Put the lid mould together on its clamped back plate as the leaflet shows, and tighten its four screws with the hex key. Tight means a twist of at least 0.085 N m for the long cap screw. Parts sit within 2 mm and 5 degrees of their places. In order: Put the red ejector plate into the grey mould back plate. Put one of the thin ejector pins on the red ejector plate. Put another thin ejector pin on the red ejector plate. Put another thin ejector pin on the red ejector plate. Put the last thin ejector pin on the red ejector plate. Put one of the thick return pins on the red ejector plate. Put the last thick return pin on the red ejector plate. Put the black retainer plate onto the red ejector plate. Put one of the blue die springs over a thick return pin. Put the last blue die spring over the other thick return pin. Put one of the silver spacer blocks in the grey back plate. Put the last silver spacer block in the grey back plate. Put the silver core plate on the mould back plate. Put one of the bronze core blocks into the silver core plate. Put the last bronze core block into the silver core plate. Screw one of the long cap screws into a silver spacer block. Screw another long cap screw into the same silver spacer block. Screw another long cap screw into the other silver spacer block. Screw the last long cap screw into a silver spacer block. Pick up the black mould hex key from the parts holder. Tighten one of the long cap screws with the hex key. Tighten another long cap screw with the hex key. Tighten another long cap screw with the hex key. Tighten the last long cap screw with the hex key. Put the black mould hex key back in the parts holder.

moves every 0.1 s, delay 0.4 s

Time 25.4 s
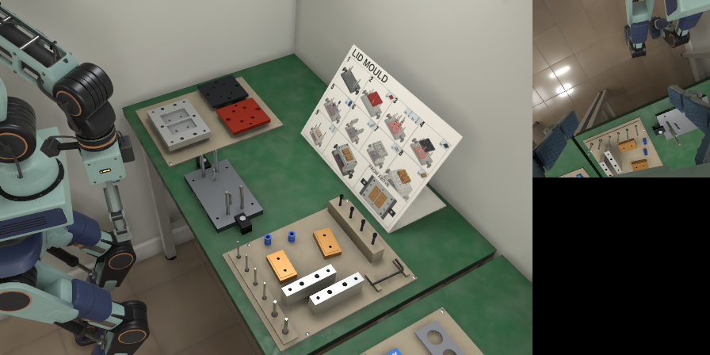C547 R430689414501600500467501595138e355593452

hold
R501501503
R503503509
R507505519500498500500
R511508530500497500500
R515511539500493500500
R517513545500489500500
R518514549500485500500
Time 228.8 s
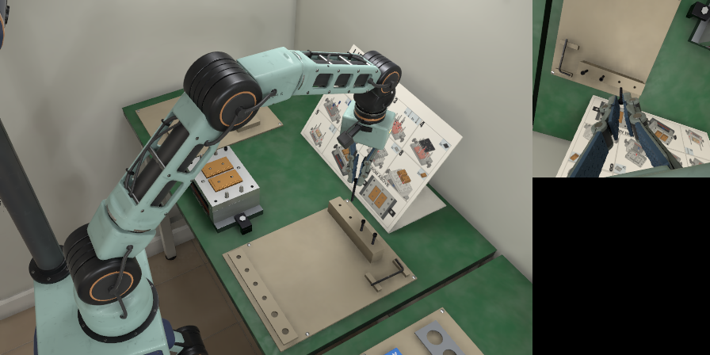C547 R551709459500600501408500540009e482615409

R454500517500449502500
R453500517500449501500
R453500517500449501500
R454499517500449501500
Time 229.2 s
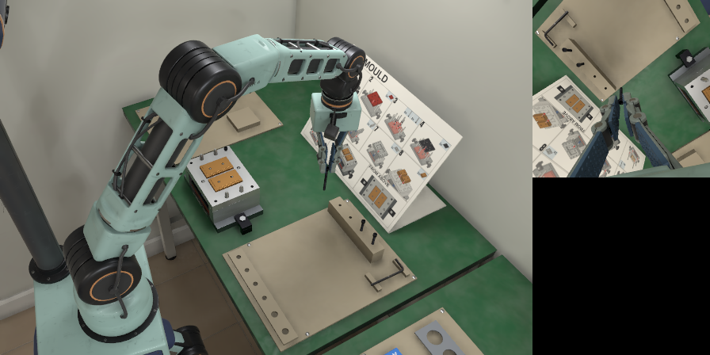C547 R533707466500600500402500483009e475608407

R454500517500449501500
R453500517501449501500e489495502
R453500517501449501500
R454500517500449501500
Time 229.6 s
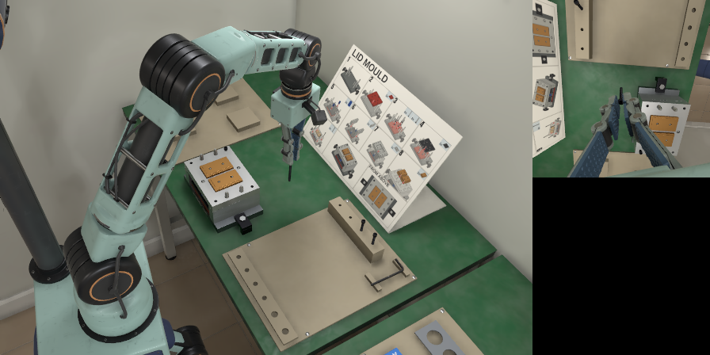C547 R512707473500600499443499418009e469605405

R455500517500450501500
R453500518501448501500
R453500517501450501500
R454500517501453501500
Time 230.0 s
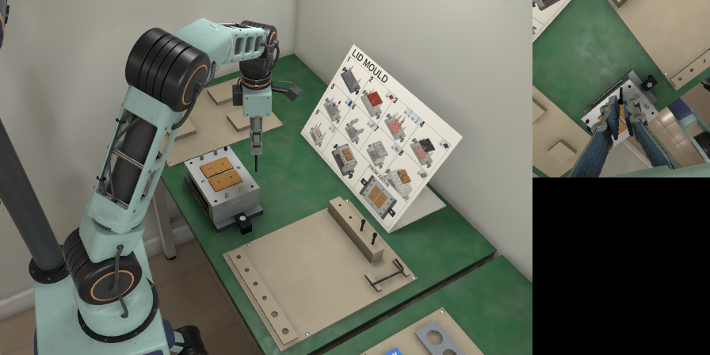C547 R492707481500600499517499401009e465603405

R458502516501462501500
R465504513500475500500
R474509510500486500500
R485514506
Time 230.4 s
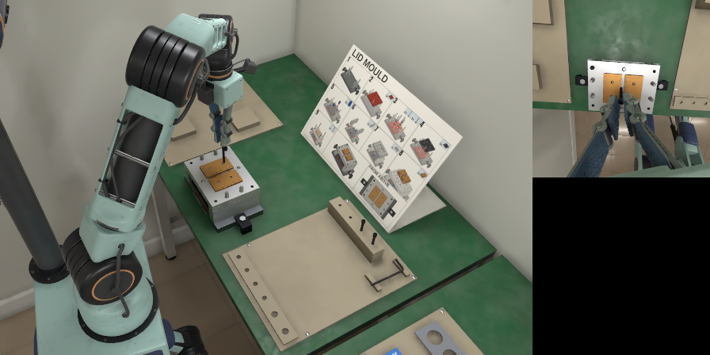C547 R471707488501600499581499441009e464603408

R494515502501498501500
R499512500
R500507499
R500503500
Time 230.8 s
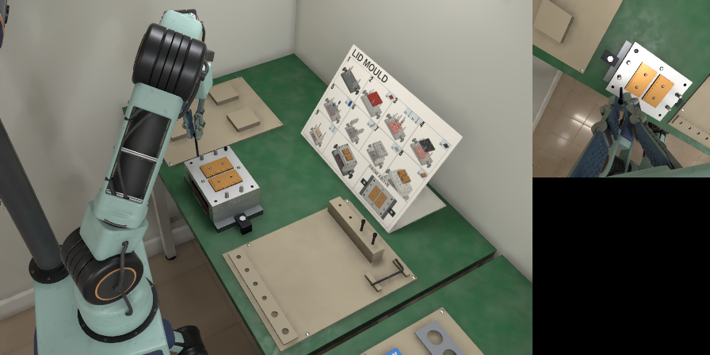C547 R456709494501600500598499479009e464606414

hold
hold
hold
hold
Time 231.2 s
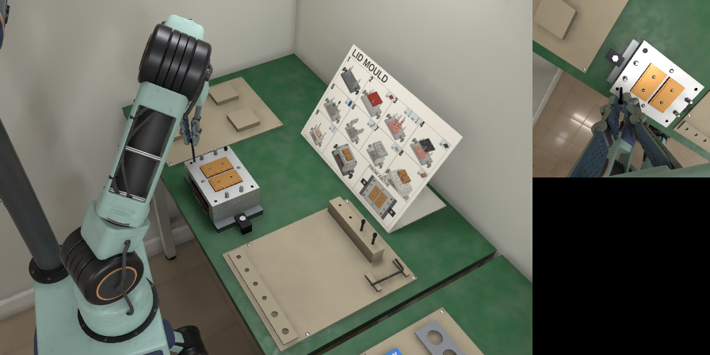C547 R454714494500600500598500481009e465607416

R499499500
R497499500
R495500500
R494501500
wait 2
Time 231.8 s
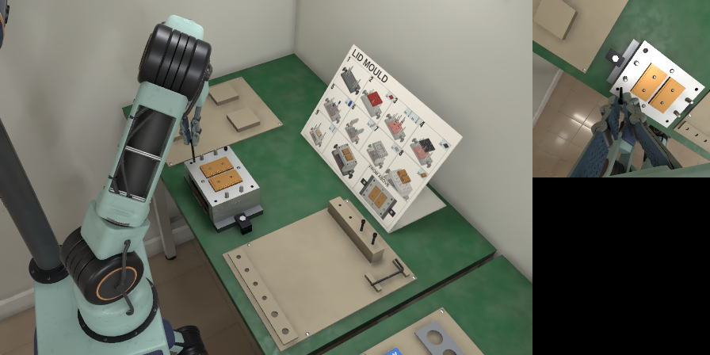C547 R454714494500600501598500481009e465607416

R500502500
R500504500
R500506500
R500506500
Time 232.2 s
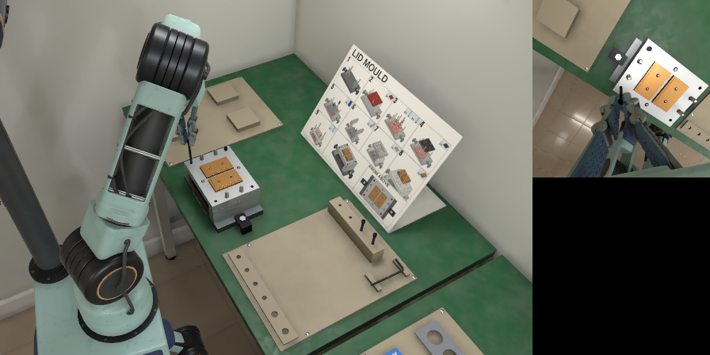C547 R452715494501600501598499481009e465607416

R500505500
R500505500
R500505500
R500505500
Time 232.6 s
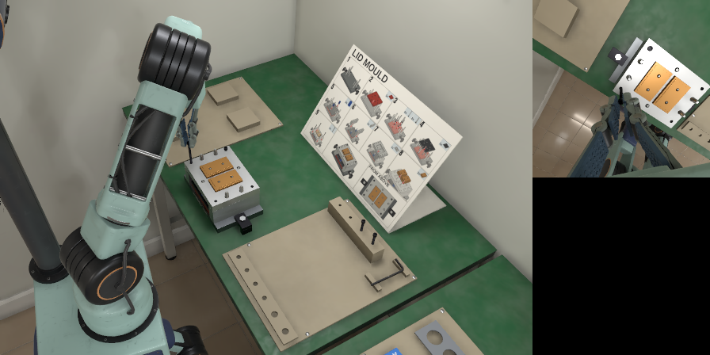C547 R452717494500600500598500481009e465608417

R500505500
R499505500
R500505500
R500505500
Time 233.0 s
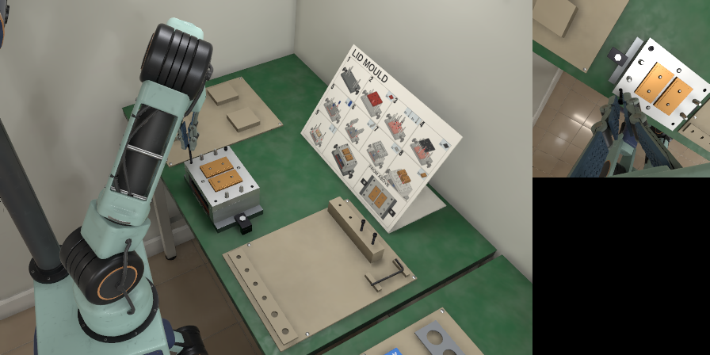C547 R452719495501600500598500481009e466608418

R500505500
R500505500
R500505500
R500505500
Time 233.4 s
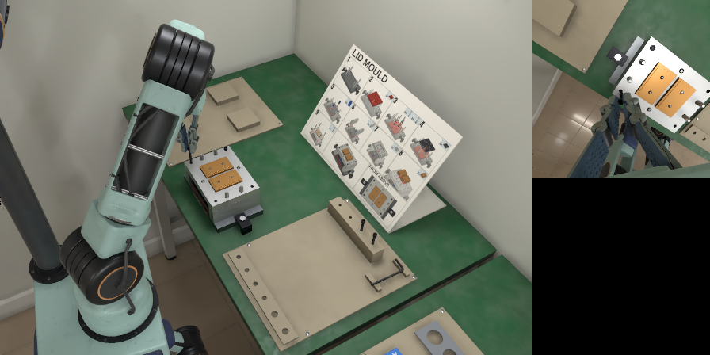C547 R452721494500600500598500481009e466609419

R500505500
R500505500
R500505500
R500505500
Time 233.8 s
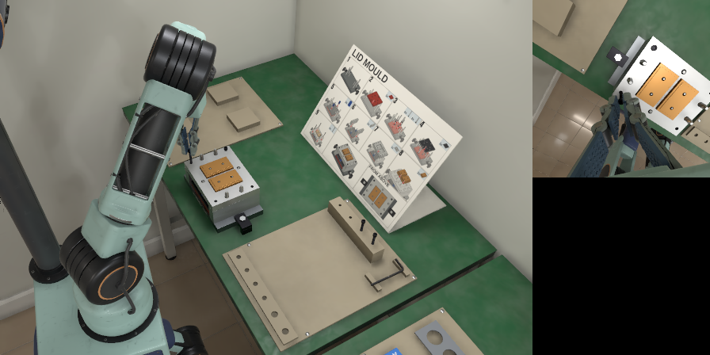C547 R452723495501600500598500481009e467610420

R500505500
R500505500
R500505500
R500506500
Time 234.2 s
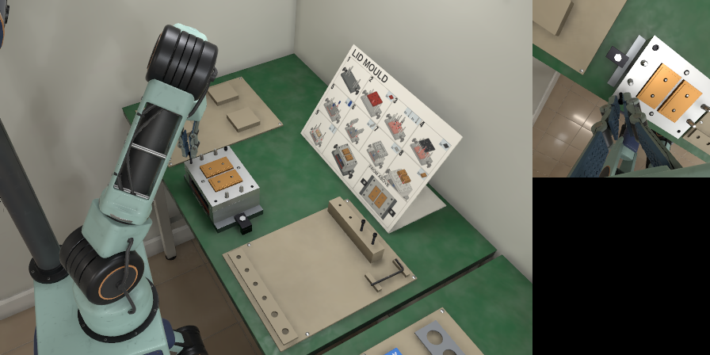C547 R452726495500600500598500481009e467611421

R500506500
R500505500
R500504500
R500505500
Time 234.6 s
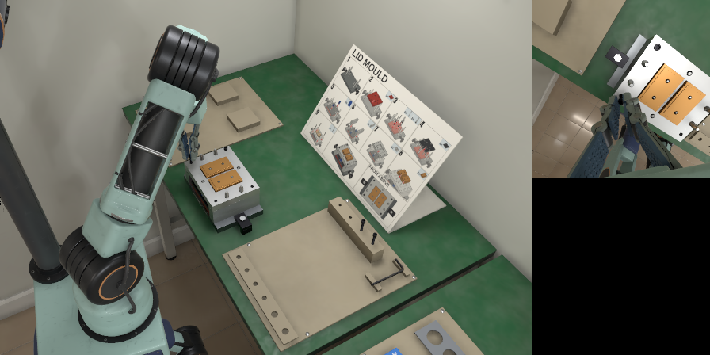C547 R452728495500600500598500481009e468611422

R500505500
R500505500
R500504500
R500504500
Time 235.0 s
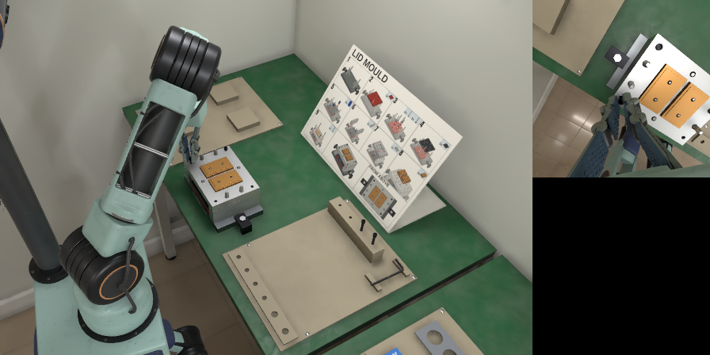C547 R452730495500600501598500481009e468612423

R500500500
hold
hold
hold
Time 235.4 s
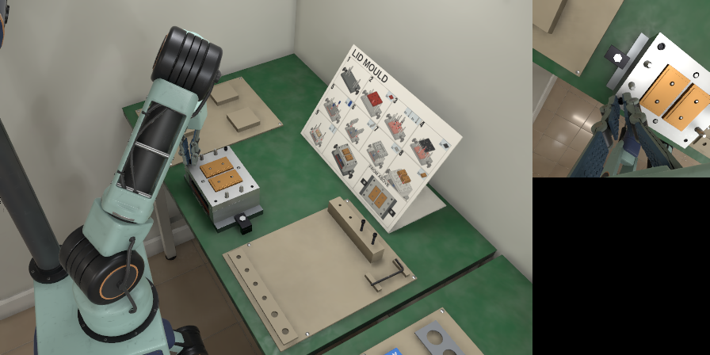C547 R452732495500600501598500481009e468613424

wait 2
R501500500500525499500
R501500500499550499500
R501500500499559499500
R501500500499560499500
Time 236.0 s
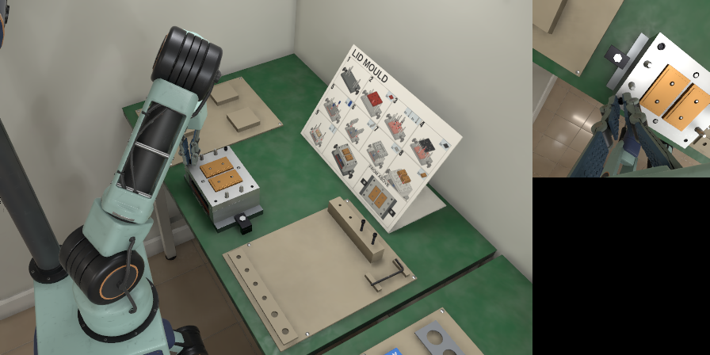C547 R452732495500600501598500481009e468613424

R501500499499559498500
R501500499499559498500
R501500499499560498500
R501500499499560499500
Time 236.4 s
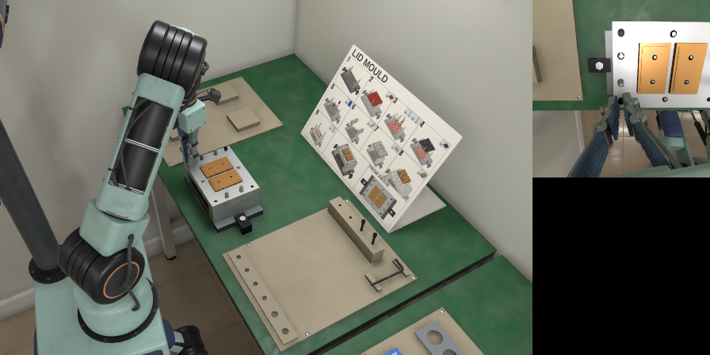C547 R452732495500600500562500422009e463611425

R501500499499559499500
R501500499499559499500
R501500498499559498500
R501500498499559498500
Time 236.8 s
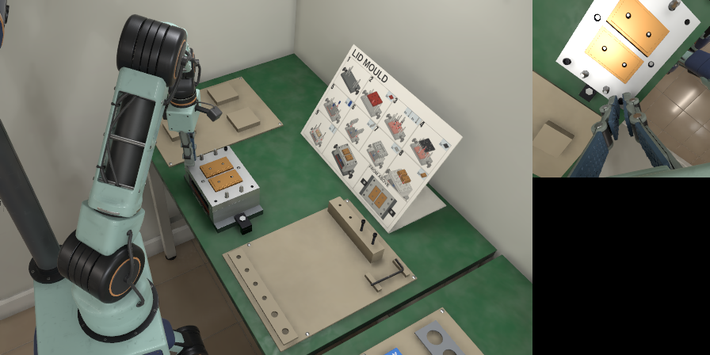C547 R452732495500600499477499403009e456609426

R501500498499558499500
R501500498499559499500
R500500498499560499500
R500500498499560499500
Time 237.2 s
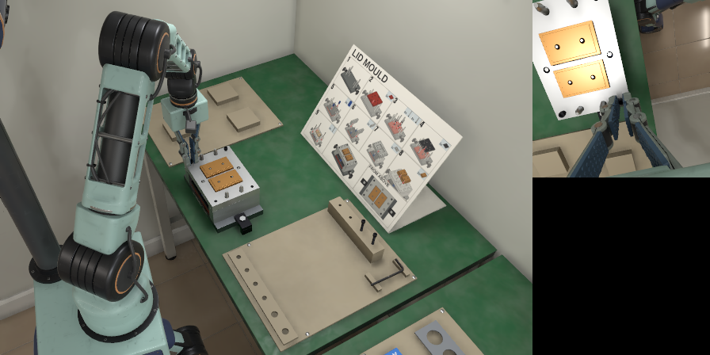C547 R452732495499600499410499457009e449608427

R500500498499560499500
R500500498499558499500e482500503
R500500498499559499500
R500500499499560499500
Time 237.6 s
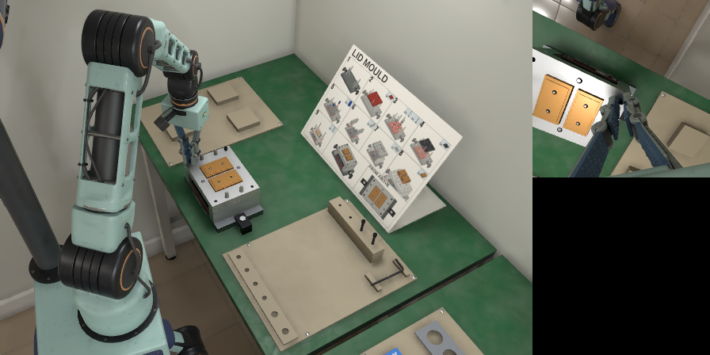C547 R452732495499600500410499544009e443607428

R500500499499559499500
R500500499499559499500
R500500499499559499500
R500500499500559499500
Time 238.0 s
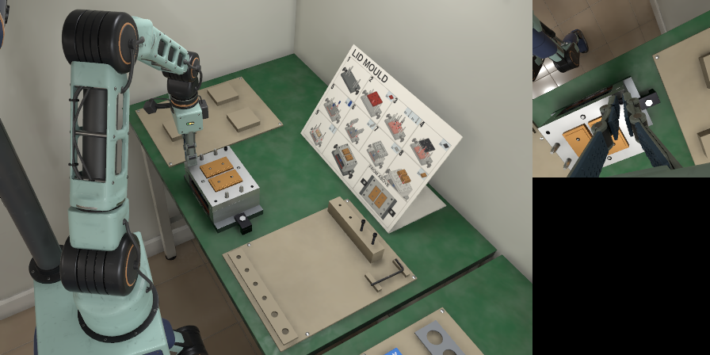C547 R452732495499600501478499598009e436607429

R500500500500560499500
R500500500499560499500
R500500500499559499500
R500500500500555499500
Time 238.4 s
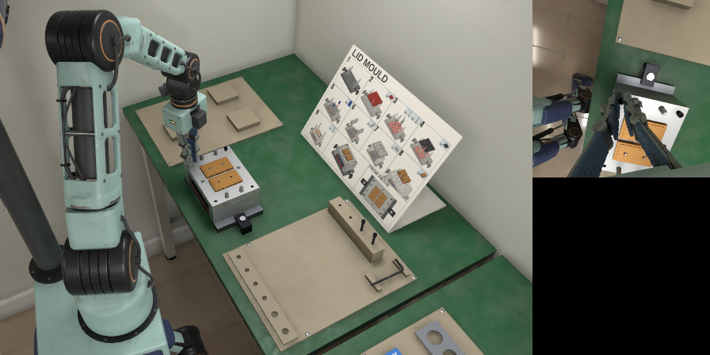C547 R452732495499600501562500579009e430607430

R500500500500535499500
hold
R501500500500502499500
hold
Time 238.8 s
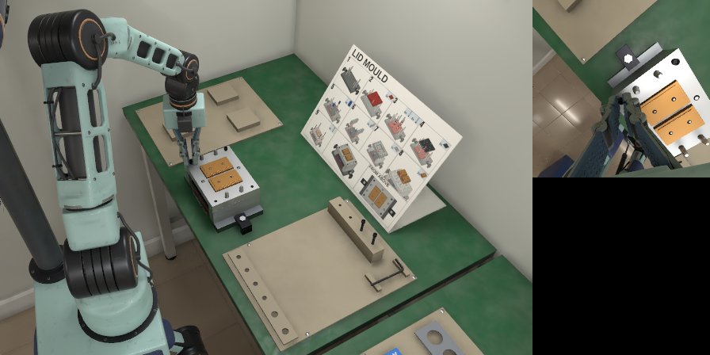C547 R452732495500600501600500501009e423609431

hold
R501500500500500500510
R501500500500500500507
hold
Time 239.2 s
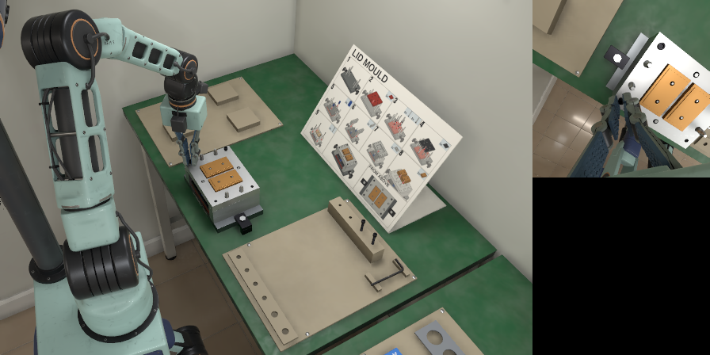C547 R452732495500600501598500480009e420610432

hold
R499499500
R499494500
R501488500
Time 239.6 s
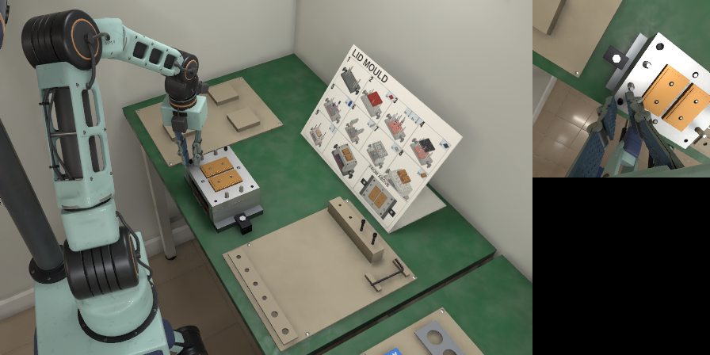C547 R452732495500600501598500480019e420610432

R506484498500499500500
R512484494500498500500e503494492
R525488489500492500500
R538494484499484501500
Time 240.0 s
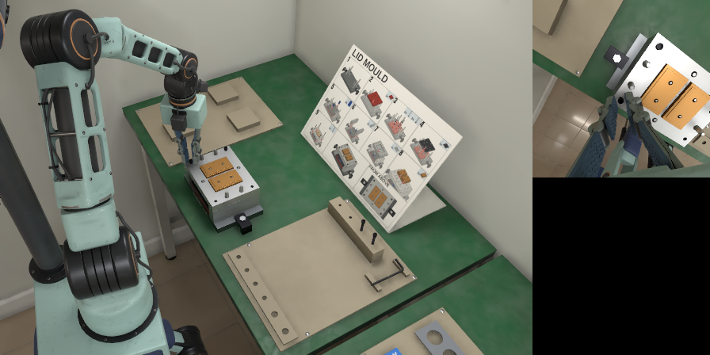C547 R452731495501600501598500480016e420609431

R548497480499473501500
R550499478500464500500
R549500477500460500500
R551500477500458500500
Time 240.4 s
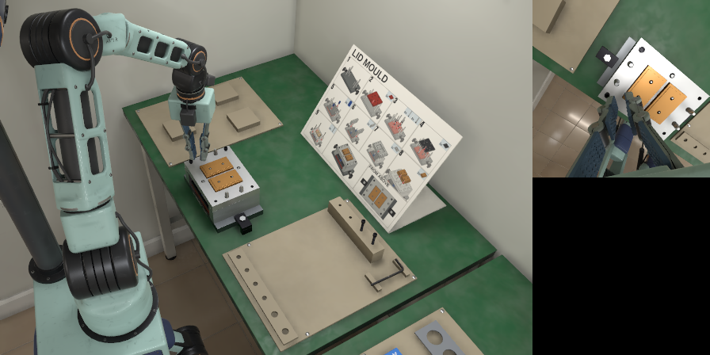C547 R460725491501600501599499489016e422606428

R551500479500458501500
R551500478499457500500
R550501478500458500500
R551500478500458500500
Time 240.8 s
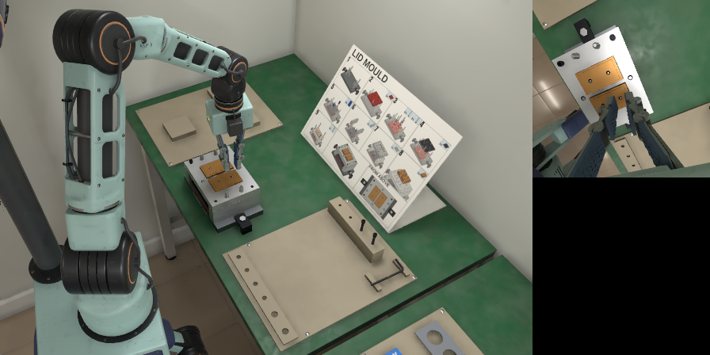C547 R482724482500600500591500542016e435605426

R552500478500458500500
R550500479500458500500
R550500478500458500500
R550500478501458500500
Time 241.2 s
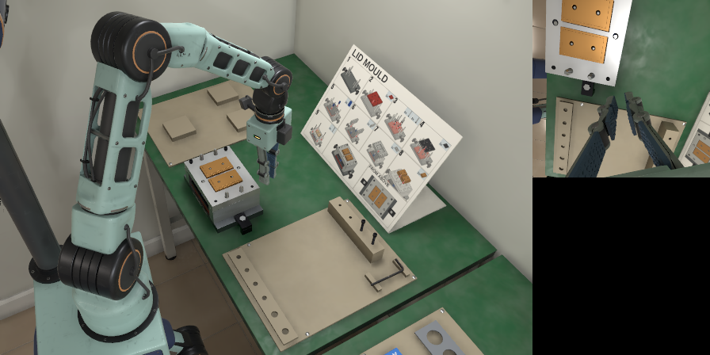C547 R504724472500600500548500588016e449606424

R550501478501458500500e531511492
R551501478501459499500
R548502480501465499500
R544503481500473499500
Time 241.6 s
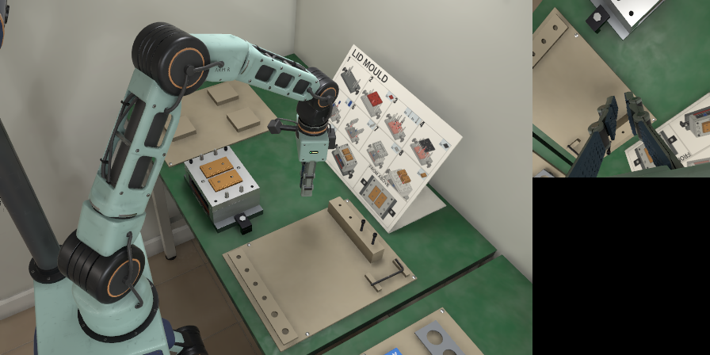C547 R527724463500600499487501599016e463609421

R536507484500483499500
R526510489500492500500
R515511494
R506509498
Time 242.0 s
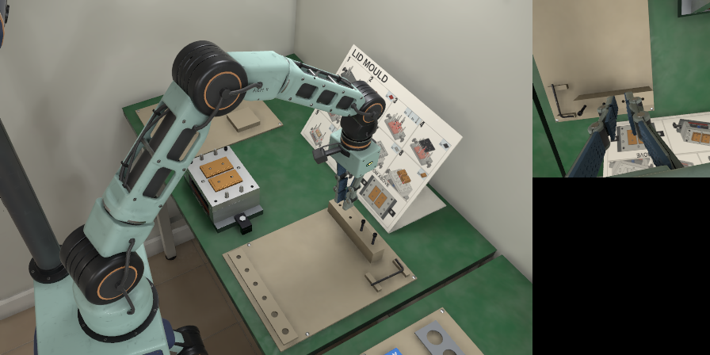C547 R549725453500600500436500577016e478615417

R501505499
hold
R500500500
hold
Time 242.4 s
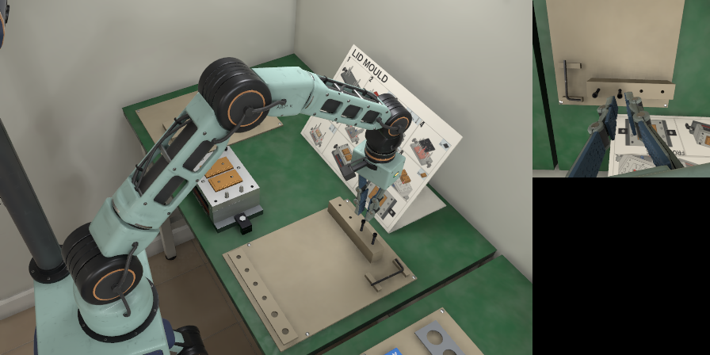C547 R559729449500600500427500569016e487621415

R500501500500500499506
R500506500
R500510500
R500512500
R500510500501499500500
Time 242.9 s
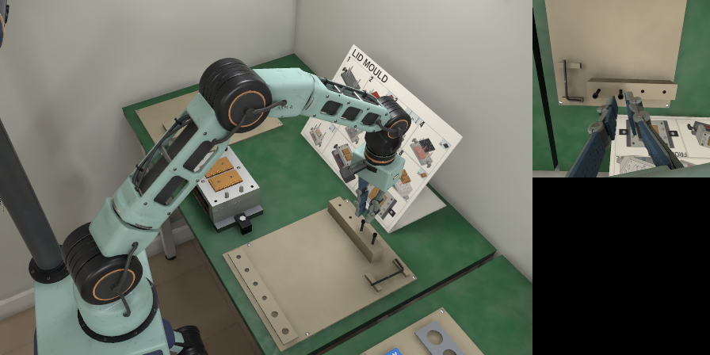C547 R559730449500600500427500569016e487621416

R500506500
R500502499500500500500
hold
hold
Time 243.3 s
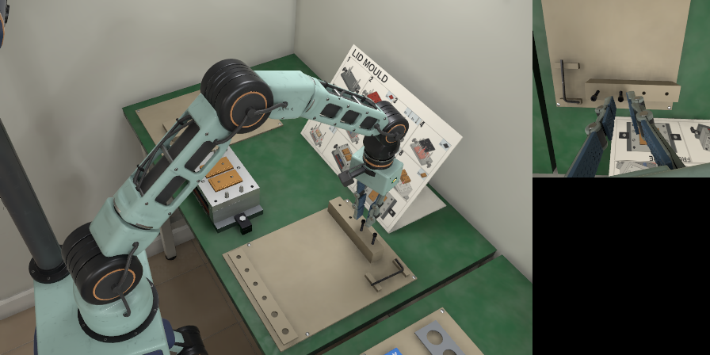C547 R559733449501600500427501569022e488622416

R500500500500500500478
hold
hold
hold
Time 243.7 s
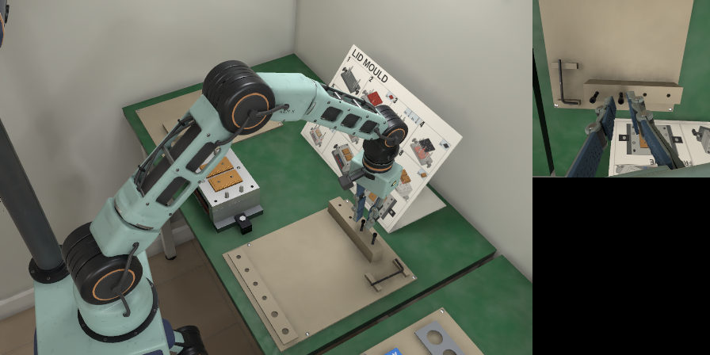C547 R559735449501600501427500568022e488623416

hold
hold
R499499500
R499495500
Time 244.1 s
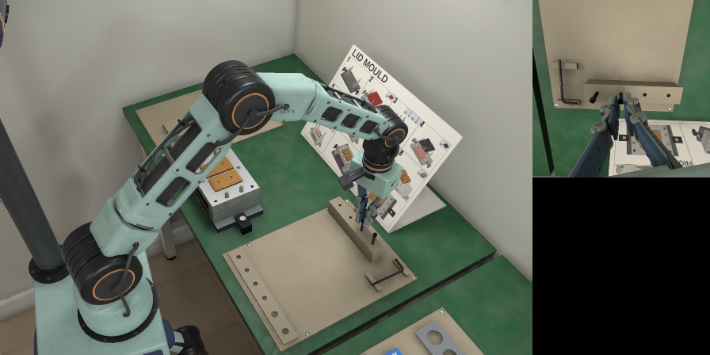C547 R559735449501600501427500568009e488623416

R500489500
R501480500
R501471500
R500463500
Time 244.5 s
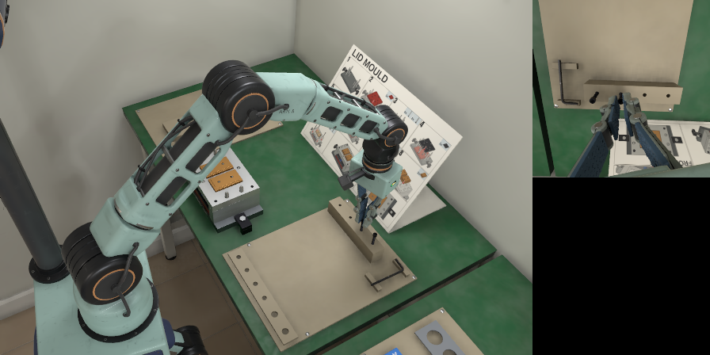C547 R559735449501600501427500568009e488623416

R500459501
R499463501500496500500
R496471502500491501500
R487481506500481501500
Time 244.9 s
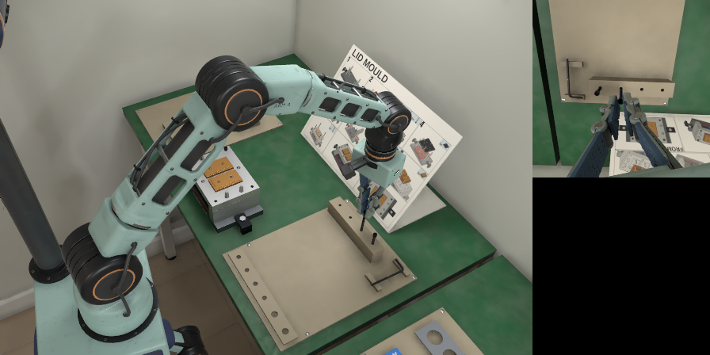C547 R559724449501600501427501568009e486620414

R477488510500470501500
R469493513500460500500
R466497514500453501500
R465499514500451501500
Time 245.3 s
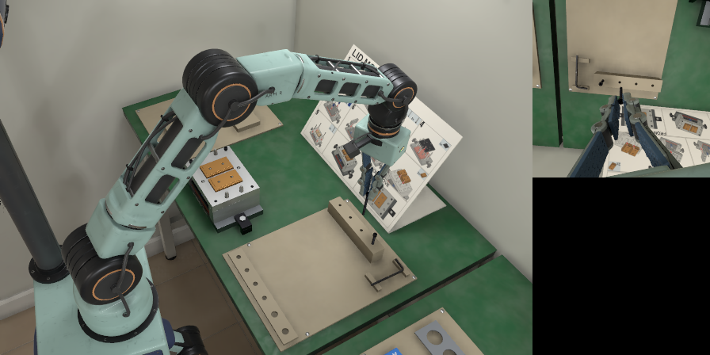C547 R557710449501600501421500561009e482615412

R466500514500451501500
R465500514500451501500
R466500514500451501500e486492497
R466500515500451501500
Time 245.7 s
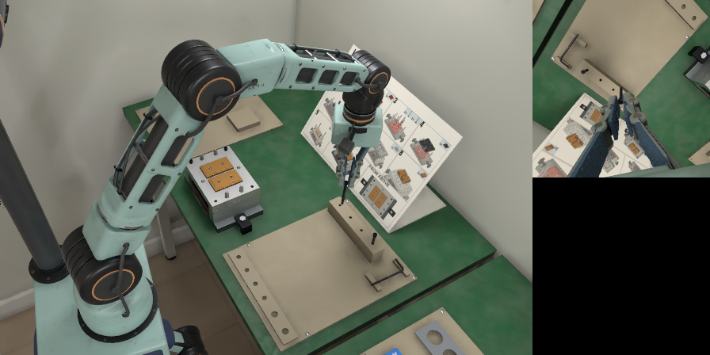C547 R544707455500600501400500502009e476609408

R465499515500451501500
R466499514500451500500
R466500514501451500500
R465500515501450501500
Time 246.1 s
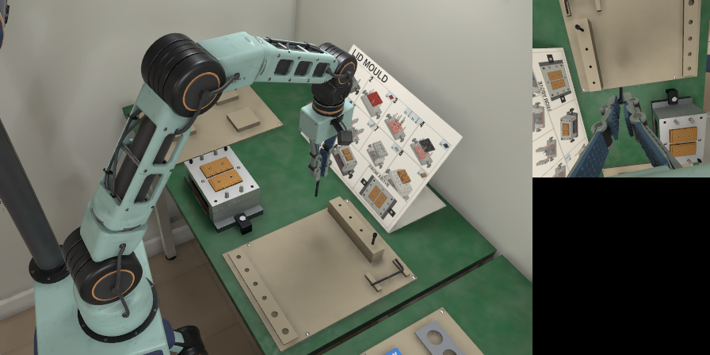C547 R528707461500600500426500433009e470605406

R465500514500450501500
R465501514500451501500
R465501514501453501500
R468503513501463501500
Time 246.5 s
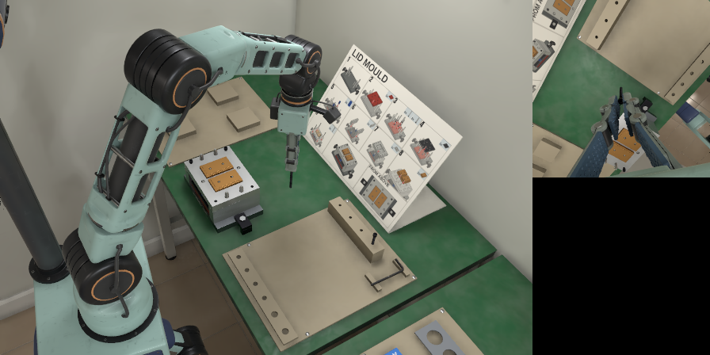C547 R513707468500600500492500400009e465602404

R473506511501475500500
R482512508500486501500
R492515503500495501500
R498514501
